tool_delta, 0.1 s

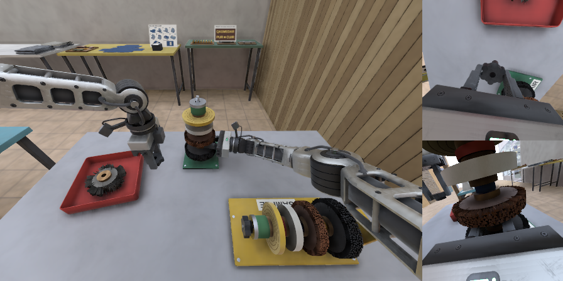R -42 405 453, -98 -1 18, 18 0 98, 30. L -176 352 306, 0 100 0, -5 0 100, 46. Base. Head 0 42. Camera 513, 0 67 75, 100 0 0

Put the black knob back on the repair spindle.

R497500500500500500470 L491509464500500447494 B500500500
